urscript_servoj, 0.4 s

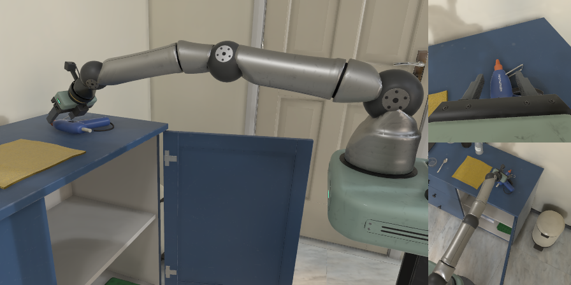R joints 2 77 28 30 -63 33 -134, 939 23 843, 75 -16 -64, -21 -98 0, 64. Torso joints 441. Base. Camera 192 777 1099, 29 -90 -32, -95 -32 4
servoj([0.0378, 1.3515, 0.4888, 0.5230, -1.0944, 0.5821, -2.3362])
rq_move(106)
set_torso([0.441])
set_base([0.000, 0.000, 0.0000])

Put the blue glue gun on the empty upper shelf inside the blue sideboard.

servoj([0.0287, 1.3871, 0.4777, 0.4953, -1.0976, 0.5646, -2.3293])
